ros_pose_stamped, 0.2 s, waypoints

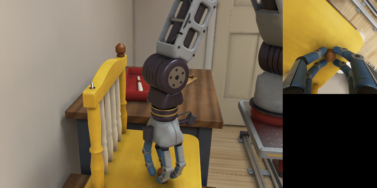R 656 319 758, -1 0 -100, -64 77 0, 14, tips 19 -15 146, 18 15 147, -18 15 147, -18 -15 146. Base. Camera 619 913 1191, 14 -92 -36, -99 -15 0
pose: {position: {x: 0.6559, y: 0.3187, z: 0.7580}, orientation: {x: 0.342, y: -0.940, z: -0.002, w: 0.002}}
gripper: {position: 0.0143}
thumb: {thumb_x: 0.0186, thumb_y: -0.0149, thumb_z: 0.1464}
index: {index_x: 0.0184, index_y: 0.0154, index_z: 0.1467}
middle: {middle_x: -0.0184, middle_y: 0.0151, middle_z: 0.1467}
ring: {ring_x: -0.0184, ring_y: -0.0154, ring_z: 0.1465}
base: {forward: 0.0000, left: 0.0000, turn_left: 0.000}

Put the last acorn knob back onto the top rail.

pose: {position: {x: 0.6561, y: 0.3186, z: 0.7551}, orientation: {x: 0.348, y: -0.938, z: -0.002, w: 0.002}}
gripper: {position: 0.0051}
thumb: {thumb_x: 0.0185, thumb_y: -0.0098, thumb_z: 0.1464}
index: {index_x: 0.0184, index_y: 0.0104, index_z: 0.1467}
middle: {middle_x: -0.0184, middle_y: 0.0100, middle_z: 0.1467}
ring: {ring_x: -0.0184, ring_y: -0.0104, ring_z: 0.1465}
base: {forward: 0.0000, left: 0.0002, turn_left: 0.000}
